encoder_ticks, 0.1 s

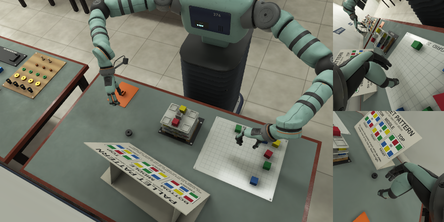R joints 66 77 -54 105 95 -60 46, 560 -248 150, -5 14 -99, 94 33 0, 38, tips 12 13 105, 18 64 105, 3 64 105. L joints 55 74 -46 85 140 -79 -58, 530 321 96, 16 -1 -99, 0 100 -1, 38, tips 13 -14 104, 18 -64 105, 4 -65 105. Torso joints 204. Base. Camera 1018 314 1008, -46 -32 -83, -44 89 -11
2799,2919,1434,3240,3124,1361,2571,38,12,13,105,18,64,105,3,64,105,2675,2893,1520,3011,3644,1153,1383,38,13,-14,104,18,-64,105,4,-65,105,204,0,0,2048

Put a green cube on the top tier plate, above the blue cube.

2799,2918,1433,3239,3124,1360,2571,39,13,13,105,18,65,105,3,64,105,2648,2883,1541,2913,3671,1110,1292,38,13,-13,104,18,-65,105,4,-65,105,204,0,0,2048
